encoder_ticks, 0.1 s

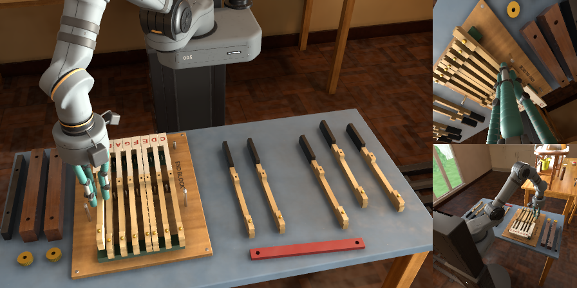R joints 30 3 38 101 -11 46 -46, 526 -287 89, 2 0 -100, 1 -100 0, 20. Torso joints 717. Base. Camera 1219 -150 840, -72 14 -67, 19 98 0
2385,2084,2484,3197,1921,2572,1526,20,717,0,0,2048

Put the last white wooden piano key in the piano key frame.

2385,2085,2485,3200,1923,2567,1527,12,717,0,0,2048
